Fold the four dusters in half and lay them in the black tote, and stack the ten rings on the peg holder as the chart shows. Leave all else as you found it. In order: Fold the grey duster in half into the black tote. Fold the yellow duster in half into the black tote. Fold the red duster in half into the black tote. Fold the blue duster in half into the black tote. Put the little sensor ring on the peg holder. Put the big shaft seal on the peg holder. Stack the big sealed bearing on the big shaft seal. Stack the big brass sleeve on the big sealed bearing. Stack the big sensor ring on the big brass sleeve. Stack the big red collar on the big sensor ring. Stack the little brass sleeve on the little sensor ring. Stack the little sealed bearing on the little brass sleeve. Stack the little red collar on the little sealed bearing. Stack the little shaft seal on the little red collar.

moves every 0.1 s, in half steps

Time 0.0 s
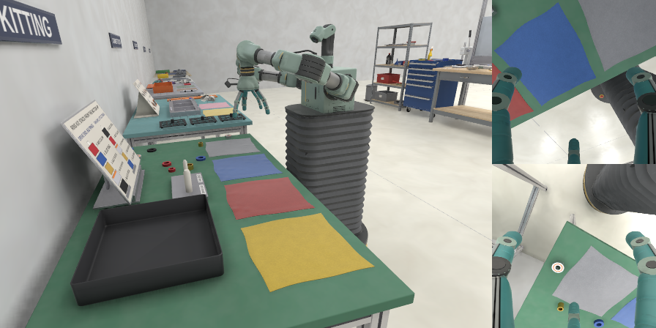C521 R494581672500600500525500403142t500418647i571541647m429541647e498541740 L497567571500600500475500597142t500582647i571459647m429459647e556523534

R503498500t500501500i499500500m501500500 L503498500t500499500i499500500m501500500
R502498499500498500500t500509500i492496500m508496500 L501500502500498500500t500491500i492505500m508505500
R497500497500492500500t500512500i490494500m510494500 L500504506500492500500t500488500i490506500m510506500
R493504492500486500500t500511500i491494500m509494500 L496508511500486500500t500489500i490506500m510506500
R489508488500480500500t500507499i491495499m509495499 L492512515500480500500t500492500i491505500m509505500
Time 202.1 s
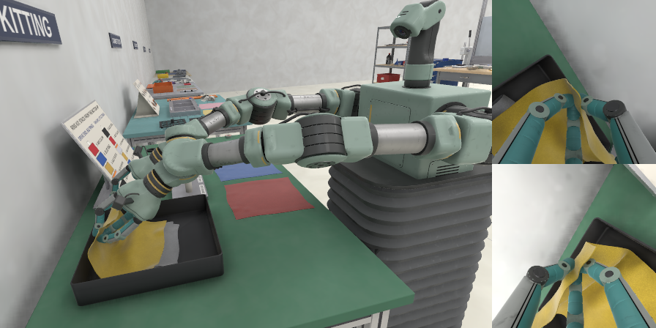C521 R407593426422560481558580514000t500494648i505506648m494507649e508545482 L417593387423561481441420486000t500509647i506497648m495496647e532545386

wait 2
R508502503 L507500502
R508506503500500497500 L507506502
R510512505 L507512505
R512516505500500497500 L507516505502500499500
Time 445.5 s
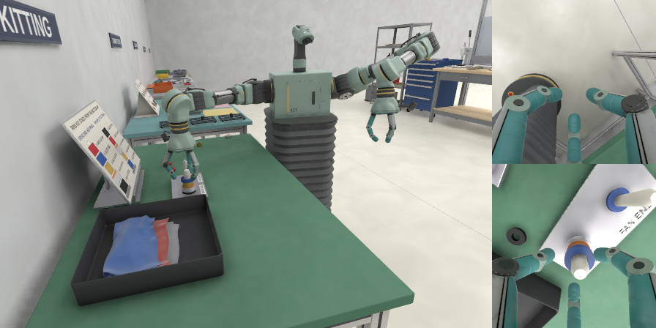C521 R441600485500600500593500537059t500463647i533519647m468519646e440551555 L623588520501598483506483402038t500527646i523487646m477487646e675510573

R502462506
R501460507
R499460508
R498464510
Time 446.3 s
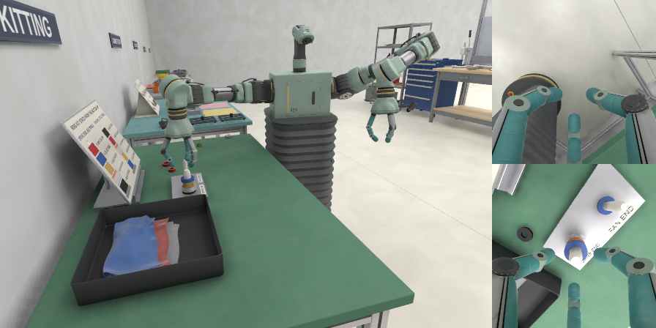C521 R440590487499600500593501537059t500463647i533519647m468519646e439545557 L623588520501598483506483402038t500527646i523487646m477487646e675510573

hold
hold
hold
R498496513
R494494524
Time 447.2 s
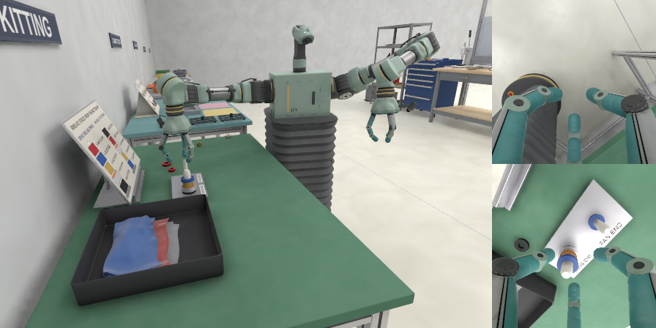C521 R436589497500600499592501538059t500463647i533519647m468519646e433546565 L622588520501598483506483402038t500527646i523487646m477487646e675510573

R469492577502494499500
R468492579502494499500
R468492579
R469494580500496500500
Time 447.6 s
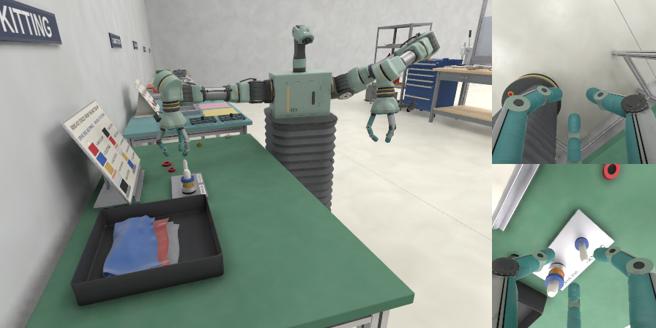C521 R429589511500600500591500541059t500463647i533519647m468519646e424547578 L622588520501598483506483402038t500527646i523487646m477487646e675510573

R469496577500496500500
R468500576500494500500
R467504574502494499500
R465506573502494499500
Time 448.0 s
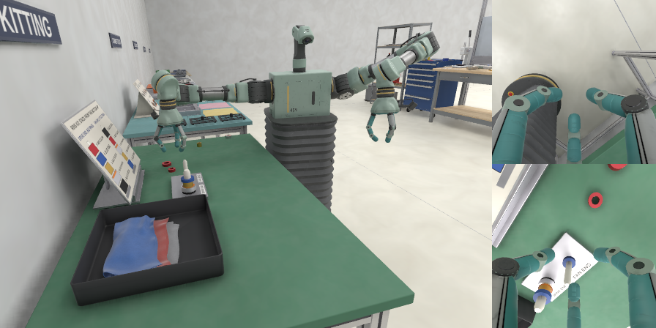C521 R423589525500600500590500545059t500463647i533519647m468519646e419549592 L622588520501598483506483402038t500527646i523487646m477487646e675510573

R465510573500494500500
R464512571500494500500
R464514571500494500500
R464516568500494500500
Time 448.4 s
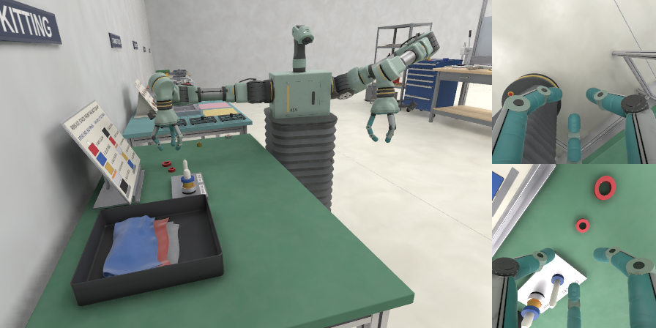C521 R416592538500600499588500548059t500463647i533519647m468519646e416552605 L622588520501598483506483402038t500527646i523487646m477487646e675510573

R464516568500494500500
R464516568501494502500
R466516564501494502500
R469518559500494500500
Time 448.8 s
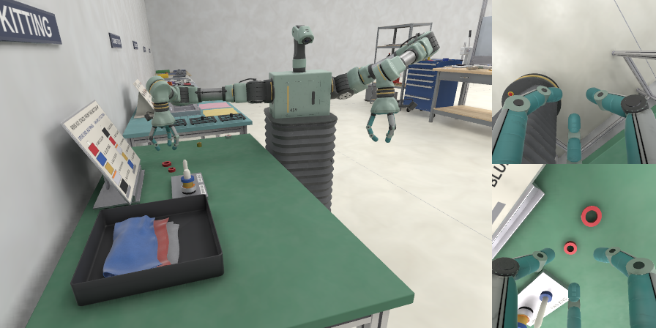C521 R409596550500600500586500551059t500463647i533519647m468519646e415554617 L622588520501598483506483402038t500527646i523487646m477487646e675510573

R474518552
R477520547500498500500
R482522540
R485524534
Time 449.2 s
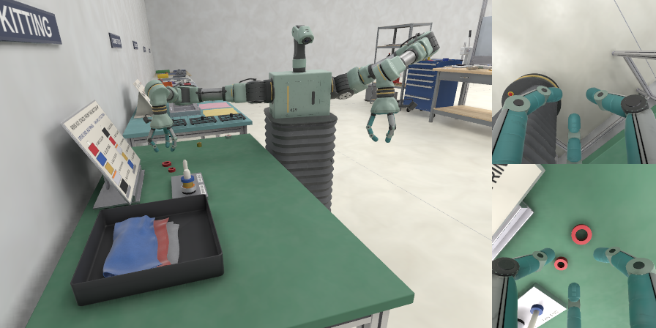C521 R404600558500600500585500553059t500463647i533519647m468519646e415555626 L622588520501598483506483402038t500527646i523487646m477487646e675510573

R487524530
R490524525
R491524521e503516516
R493522517
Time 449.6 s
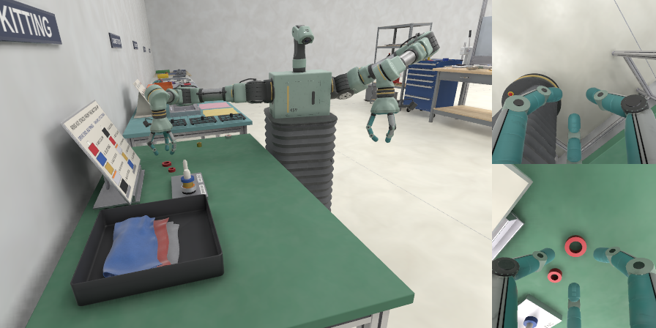C521 R402606563500600500585500553059t500463647i533519647m468519646e415557631 L622588520501598483506483402038t500527646i523487646m477487646e675510573

R496520511
R499516508
R500512506
R501506504
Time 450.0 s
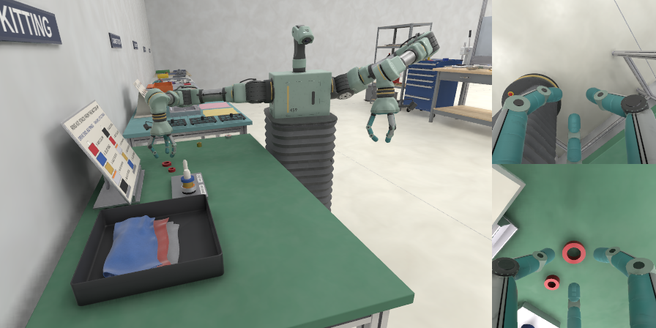C521 R402609564500600500585500553059t500463647i533519647m468519646e416558632 L622588520501598483506483402038t500527646i523487646m477487646e675510573

R501502504
hold
R501498502
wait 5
R503496500
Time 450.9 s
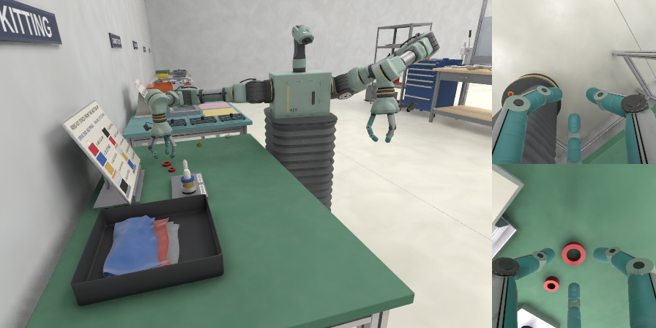C521 R402610564500600500585500553059t500463647i533519647m468519646e416559633 L622588520501598483506483402038t500527646i523487646m477487646e675510573

hold
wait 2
R501498502
R501502502
R501506502
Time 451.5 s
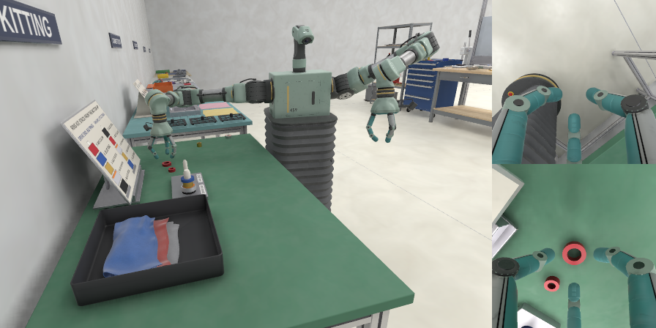C521 R402610563500600500585500553059t500463647i533519647m468519646e416559632 L622588520501598483506483402038t500527646i523487646m477487646e675510573

R500508503
R500512503
R500514503
R501516502
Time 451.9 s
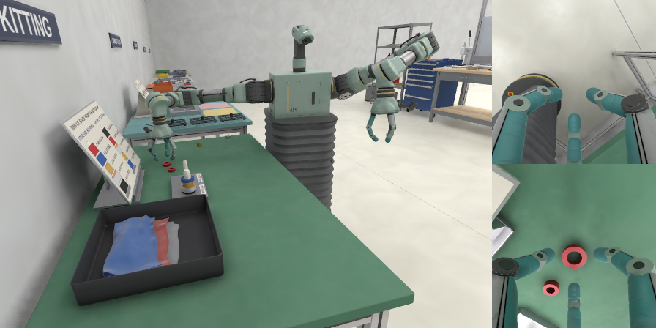C521 R401613563500600500585500553059t500463647i533519647m468519646e416559633 L622588520501598483506483402038t500527646i523487646m477487646e675510573

R501516502
R501516502
R501514502
R501512502
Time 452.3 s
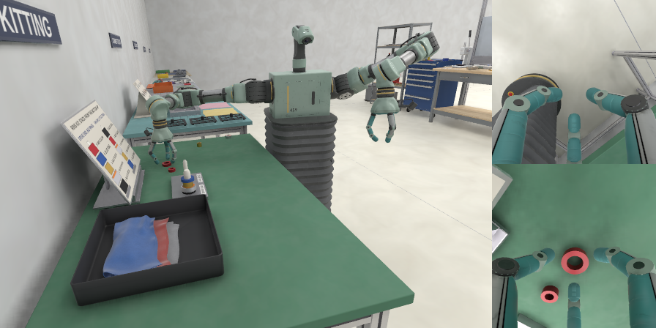C521 R401616563500600500585500553059t500463647i533519647m468519646e416560633 L622588520501598483506483402038t500527646i523487646m477487646e675510573

R501508502
R501506502
R501504502
R501504502
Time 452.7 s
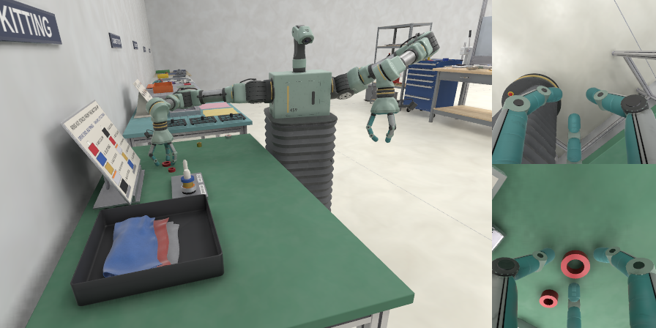C521 R401618563500600500585500553059t500463647i533519647m468519646e416560633 L622588520501598483506483402038t500527646i523487646m477487646e675510573

hold
R501500502
hold
hold
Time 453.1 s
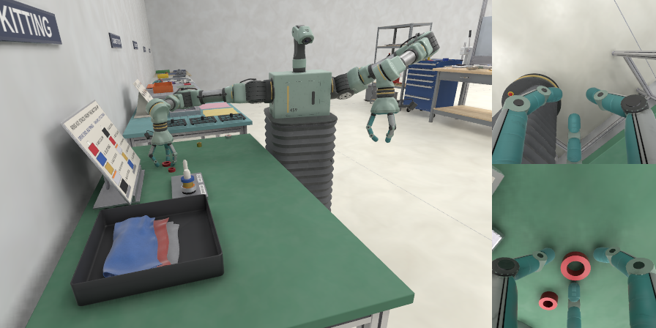C521 R401619563500600500585500553059t500463647i533519647m468519646e416560633 L622588520501598483506483402038t500527646i523487646m477487646e675510573

hold
Rt500505500i495497500m504498500
hold
Rt500505500i495497500m504498500
Rt500505500i495497500m504497500
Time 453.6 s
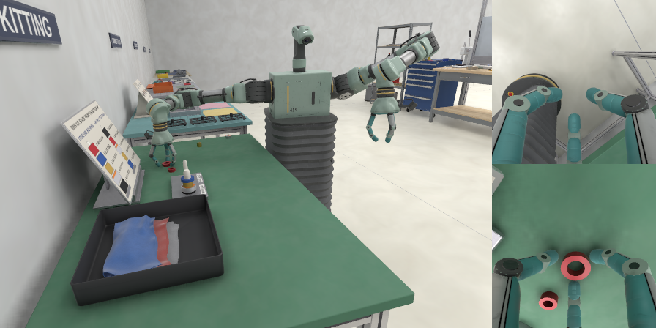C521 R401619563500600500585500553048t500468646i528516647m471517646e416560633 L622588520501598483506483402038t500527646i523487646m477487646e675510573

Rt500505500i495497500m504497500
Rt500505500i495497500m504498500
Rt500505500i495497500m504498500
Rt500505500i495497499m504498500
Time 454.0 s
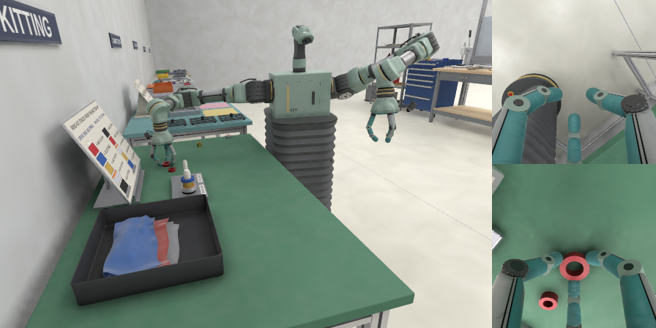C521 R401619563500600500585500553038t500475647i523513647m475514647e416560633 L622588520501598483506483402038t500527646i523487646m477487646e675510573

Rt500505500i499500499m500501500
Rt500501499i496498498m503498499
Rt500504498i491495497m508496497
R503498503t500507497i487492495m512493495
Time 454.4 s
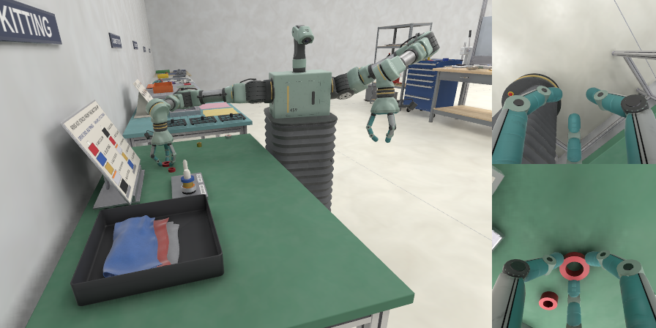C521 R401619563500600500585500553036t500476646i522512647m476514646e416560633 L622588520501598483506483402038t500527646i523487646m477487646e675510573

Rt500508497m512493495
Ri488494495
hold
hold
Rt500508497
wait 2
R501496502
R501494502
R501492502
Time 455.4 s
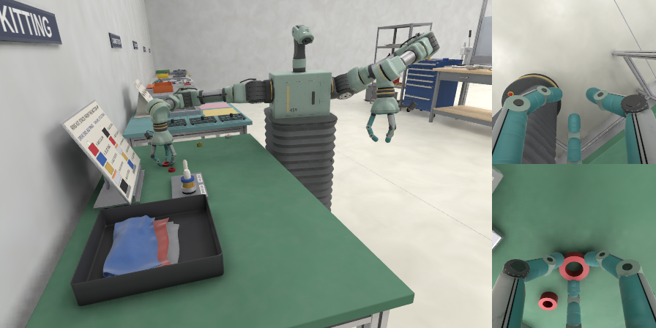C521 R401619563500600500585500553035t500476646i522512647m476513646e416560633 L622588520501598483506483402038t500527646i523487646m477487646e675510573

R501490502
R501486502
R503482503
R503480503
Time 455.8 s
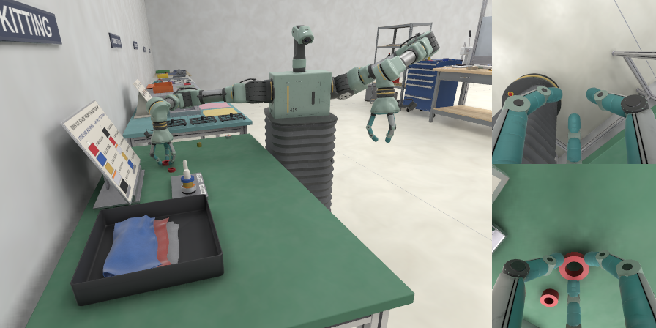C521 R401617563500600500585500553035t500476646i522512647m476513646e416560633 L622588520501598483506483402038t500527646i523487646m477487646e675510573

R503480503
R501480502
R501480502
R501484502
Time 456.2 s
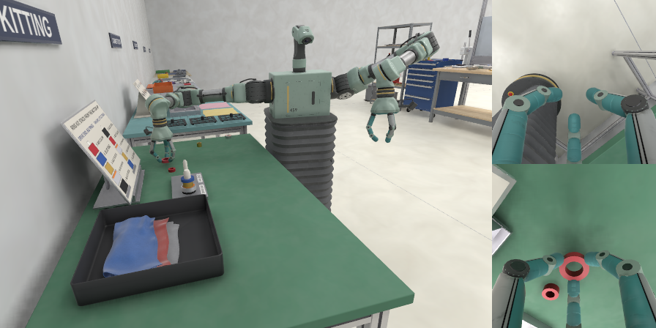C521 R401614563500600500585500553035t500476646i522512647m476513646e416559633 L622588520501598483506483402038t500527646i523487646m477487646e675510573

R501488502
hold
R501494502
hold
hold
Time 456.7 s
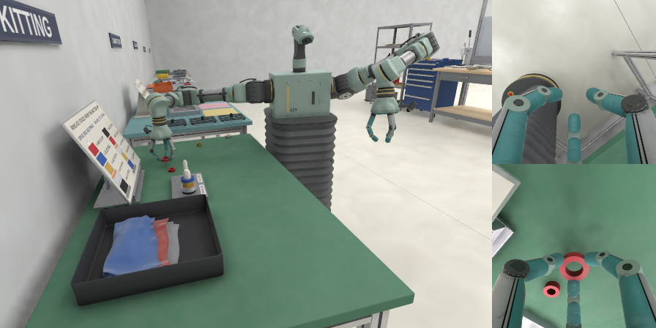C521 R401613563500600500585500553035t500476646i522512647m476513646e416558632 L622588520501598483506483402038t500527646i523487646m477487646e675510573

R504490499
R507484496
R512474492e498500486
R515468490500502500500e497496481
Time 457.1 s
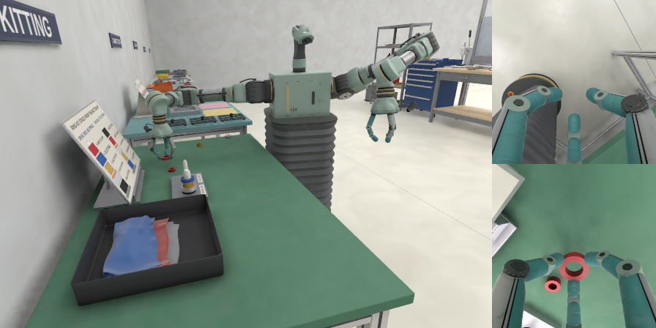C521 R402610562500600500585500553035t500476646i522512647m476513646e416558632 L622588520501598483506483402038t500527646i523487646m477487646e675510573

R520458483500504500500m511495496e496494471
R521454479
R525452473500504500500
R525454471
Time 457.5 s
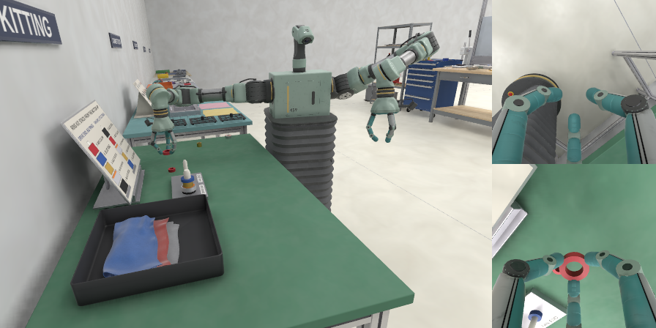C521 R406602557500600500586500550035t500476646i522512647m476513646e415557627 L622588520501598483506483402038t500527646i523487646m477487646e675510573

R528456462500504500500
R530458458
R532462451500504500500
R533464447
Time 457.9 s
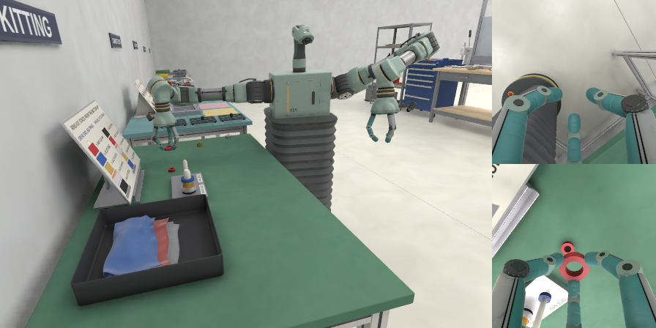C521 R411595549500600500587500548035t500476646i522512647m476513646e415554619 L622588520501598483506483402038t500527646i523487646m477487646e675510573

R534466444501504502500
R535466443500504500500
R535470443500504500500
R535474443500504500500
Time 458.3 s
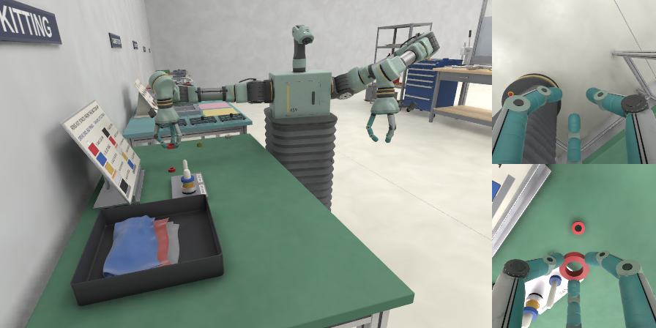C521 R417590538500600500589500546035t500476646i522512647m476513646e415552607 L622588520501598483506483402038t500527646i523487646m477487646e675510573

R534478441500504500500
R534480439500504500500
R535484437498504501500
R536488434498504501500
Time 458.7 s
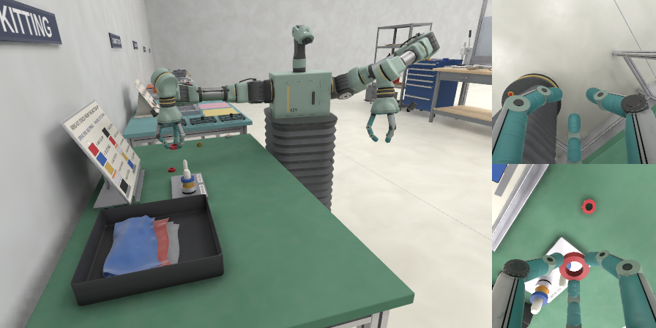C521 R424587526500600501590500544035t500476646i522512647m476513646e418550594 L622588520501598483506483402038t500527646i523487646m477487646e675510573

R536490434498504501500
R536492434500504500500e527484434
R534492436500504500500
R534492436500504500500
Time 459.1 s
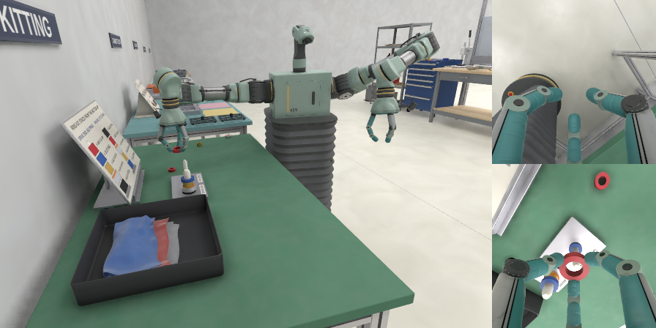C521 R430586513500600501591500542035t500476646i522512647m476513646e423547582 L622588520501598483506483402038t500527646i523487646m477487646e675510573

R534494436498504501500
R534498436497504500500
R531500436497504500500
R530500437
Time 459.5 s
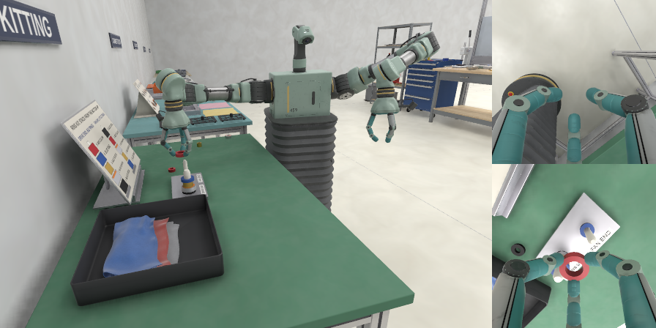C521 R435587501500600500592500539035t500476646i522512647m476513646e429546570 L622588520501598483506483402038t500527646i523487646m477487646e675510573

R529502442500504500500
R526504448
R521506458
R518506466
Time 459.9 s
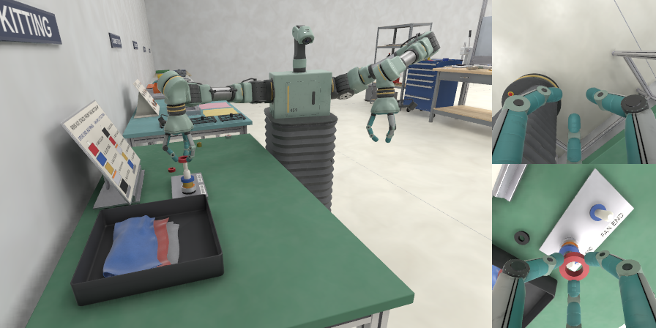C521 R440588491501600501593499538035t500476646i522512647m476513646e436545560 L623588520501599483506483402038t500527646i523487646m477487646e675510573

R514506477
R511506485
R506504492t500509497i488495496
R503502495
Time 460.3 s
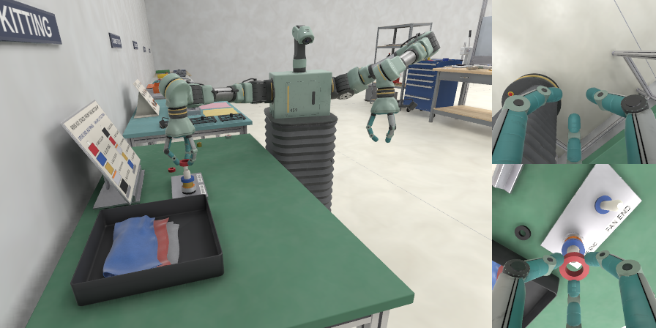C521 R441590487500600501593499538035t500476646i522512647m476514646e439546557 L623588520501598483506483402038t500527646i523487646m477487646e675510573

hold
hold
R503496503
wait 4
R503500503
R503502503
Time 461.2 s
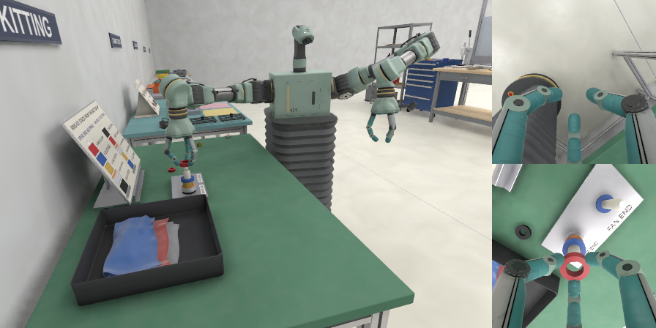C521 R441590487500600500593500538035t500477646i522513647m476514646e440546556 L623588520501598483506483402038t500527646i523487646m477487646e675510573

R501504504
R500504503498502501500
R500504503
R501506502
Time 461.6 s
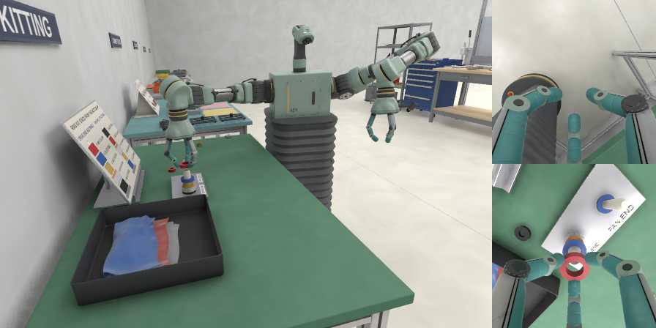C521 R441592487500600500593500537035t500477646i522513647m476514646e439547557 L623588520501598483506483402038t500527646i523487646m477487646e675510573

R503506503
R503506503
R503506503
R501508502
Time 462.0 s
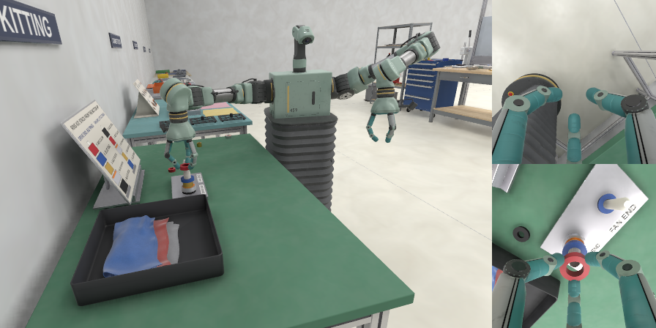C521 R441593487500600500593500537035t500477646i522513647m476514646e439548557 L623588520501598483506483402038t500527646i523487646m477487646e675510573

R500508503
R501506504
R503506503
R503506503
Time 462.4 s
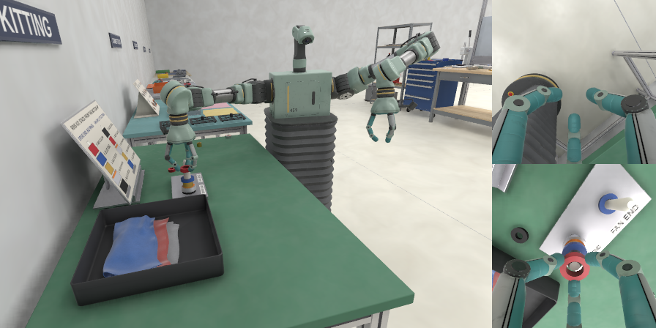C521 R441595487500600500593500537035t500477646i522513647m476514646e439549557 L622588520501598483506483402038t500527646i523487646m477487646e675510573

R501508502
R501508502
R503508503
R501508504t500506497i489494495m509495497
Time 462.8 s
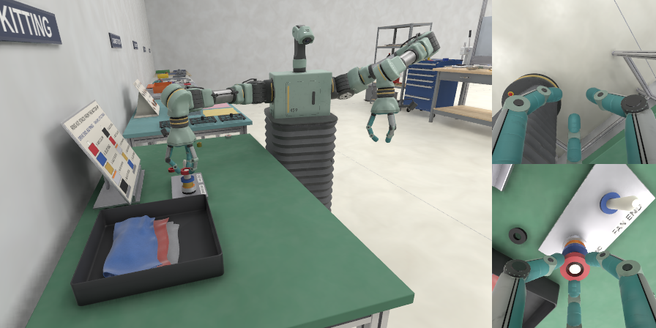C521 R441597487500600500593500537035t500477646i522513647m476514646e439550557 L623588520501598483506483402038t500527646i523487646m477487646e675510573

R501508504t500505498i491495497m508496498
R500508503
R500508503
R500508503m509496497
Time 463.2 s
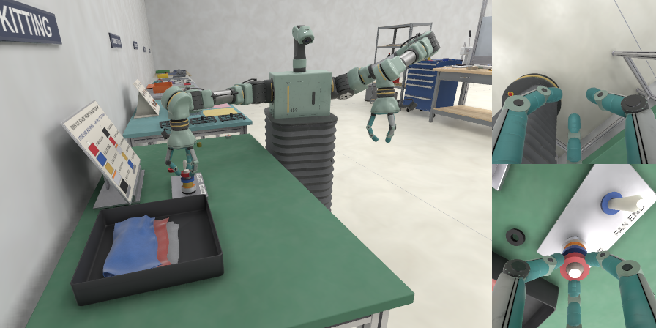C521 R441600487500600500593500537035t500477646i522513647m476514647e439551557 L623588520501598483506483402038t500527646i523487646m477487646e675510573

R501508504
R501506504
R501504504
R501504502
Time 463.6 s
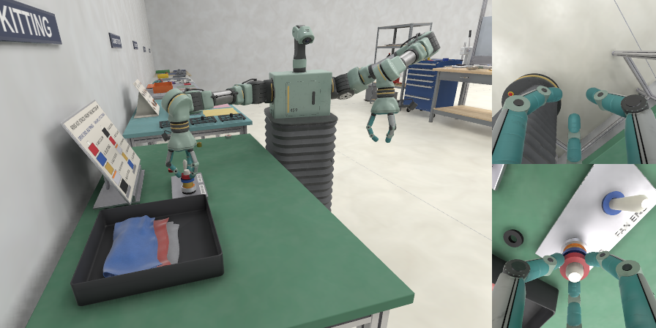C521 R441601487500600500593500537035t500477646i522513647m476515647e438552557 L623588520501598483506483402038t500527646i523487646m477487646e675510573

hold
R501502502
R501500504
Ri490495496m510495497
Rt500506497i489494495m511495496
Rt500507497i488494495m512494496
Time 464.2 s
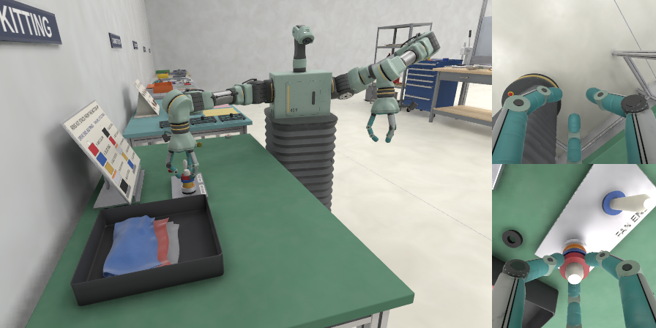C521 R441602487500600500593500537035t500476646i521513647m476514646e438553557 L623588520501598483507483402038t500527646i523487646m477487646e675510573

Rt500508497
hold
Rt500506498i491495497m509496497
Rt500502499i497498499m503499499
Rt500499500i501500500m499500500
Rt500498500i502501500m498501500
Rt500497500i503502500m498502500
Rt500496500i504502500m497502500
R501496502t500491501i508505500m493504500
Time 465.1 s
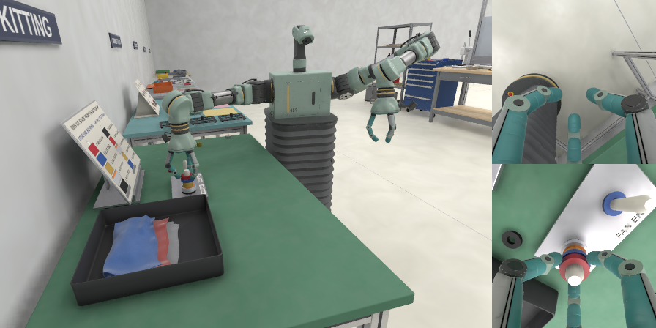C521 R441602487500600500593500537042t500473646i525515647m473516647e438553558 L622588520501599483506483402038t500527646i523487646m477487646e675510573

Ri507504500m495503500
Rt500494500m498501500
hold
hold
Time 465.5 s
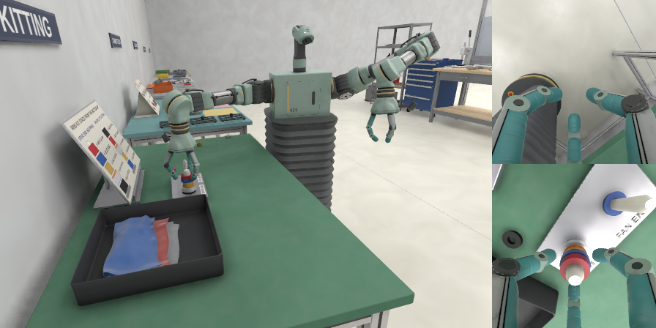C521 R441602487500600500593500537056t500464646i531518647m468518647e438553557 L623588520501598483506483402038t500527646i523487646m477487646e675510573

R503494503
hold
R503492503
R503488503
